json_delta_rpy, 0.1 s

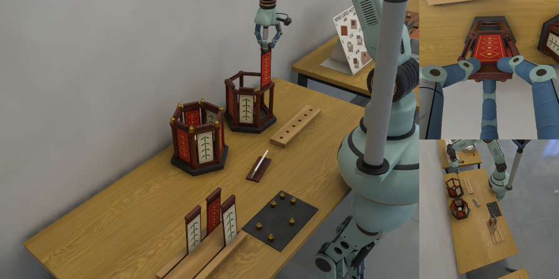R 498 -59 371, 0 -1 -100, 53 85 -1, 21, tips 0 -21 147, 19 10 147, -11 7 147. Base. Camera -390 1222 1069, 55 -59 -59, -75 -66 -4

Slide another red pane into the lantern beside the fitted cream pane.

{"arm": {"position": {"x": 0.1, "y": 0.0, "z": -1.7}, "grip": 0.04}}
